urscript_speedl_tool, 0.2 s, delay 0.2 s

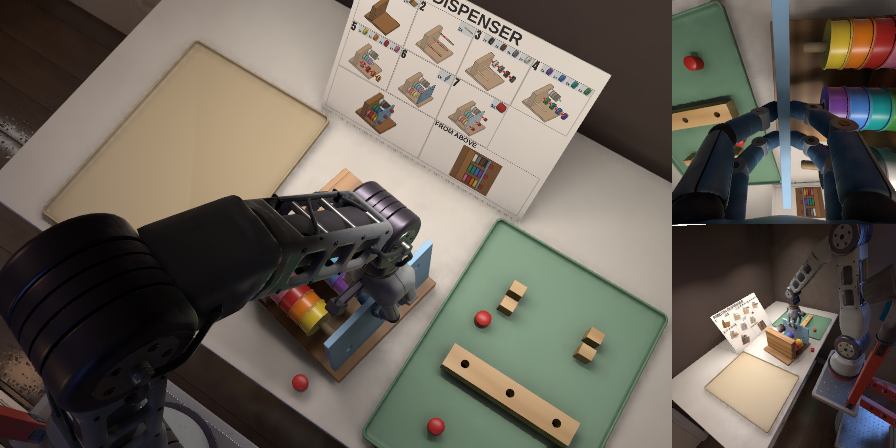R 58 986 279, 7 100 -6, -70 9 70, 3, tips 18 -9 146, 18 10 146, -18 11 145, -18 -9 146. Base. Camera 1124, -1 93 37, 100 1 0

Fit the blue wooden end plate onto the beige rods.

speedl(in_tool([0.004, 0.024, -0.003, 0.12, 0.00, -0.01]), a=5)
rq_move(255)
set_thumb([0.000, 0.000, 0.000])
set_index([0.000, 0.000, 0.000])
set_middle([0.000, 0.000, 0.000])
set_ring([0.000, 0.000, 0.000])
set_base([0.000, 0.000, 0.00])
